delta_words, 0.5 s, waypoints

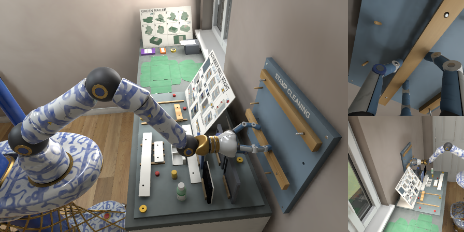R 268 582 493, 99 7 9, 7 -100 1, 62, tips 0 -16 150, 44 25 147, -44 25 147. Base. Camera 801, -3 67 74, 100 4 0

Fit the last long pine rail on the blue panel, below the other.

R right 4 up 1 close 15t500510496i499496499m502496500
